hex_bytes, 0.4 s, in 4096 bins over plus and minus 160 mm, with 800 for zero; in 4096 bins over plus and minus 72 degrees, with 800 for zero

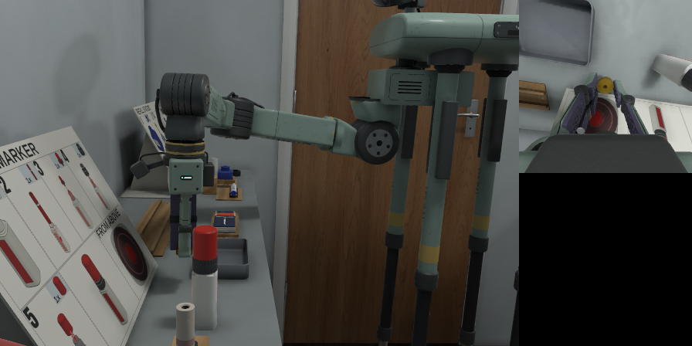R -119 275 761, -1 100 0, 21 0 -98, 26. Base. Camera 359, 1 20 98, 100 -3 0

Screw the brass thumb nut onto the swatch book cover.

A542F87DE7FE801579E2F800800800
